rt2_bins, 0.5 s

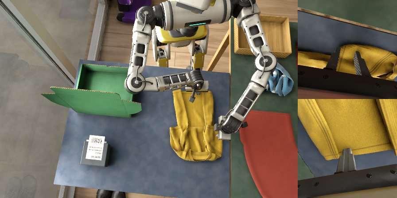R 335 15 18, 6 24 -97, -26 -94 -24, 0. L 560 71 24, -1 0 -100, 97 -26 -1, 35. Base. Camera 693 -311 1220, -29 4 -96, 16 99 0

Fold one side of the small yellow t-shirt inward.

0 128 128 128 128 128 128 255 128 128 123 127 127 128 181 128 128 128
